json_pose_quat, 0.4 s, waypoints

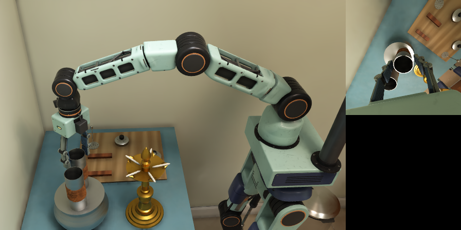R 693 8 248, 0 0 -100, -62 -78 -1, 70. Base. Camera 511 828 1053, -12 -78 -61, -99 10 6
{"arm": {"position": [0.693, 0.008, 0.248], "rotation": [0.003, -0.944, 0.329, -0.001], "gripper": 0.070}, "base": [0.000, 0.000, 0.000]}

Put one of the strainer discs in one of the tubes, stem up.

{"arm": {"position": [0.690, 0.007, 0.286]}}
